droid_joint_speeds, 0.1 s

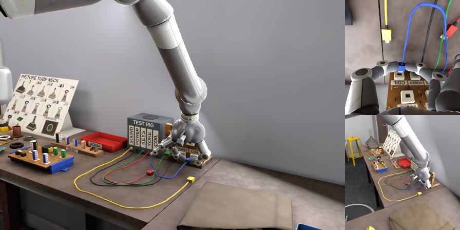R joints 32 69 20 79 -19 30 -131, 710 -155 45, 21 16 -96, -31 95 9, 14, tips 0 -21 158, 30 126 155, 0 16 160, -30 126 156. Torso joints 878. Base. Camera -124 -789 465, 74 63 -23, 66 -75 3

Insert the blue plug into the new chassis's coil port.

[-0.04, 0.05, 0.00, -0.11, -0.01, 0.06, 0.00, 1.00, 0.000, 0.000, 0.000, 0.000, 0.000, 0.000, 0.000, 0.000, 0.000, 0.000, 0.000, 0.000, 0.000, 0.000, 0.000, 0.00]
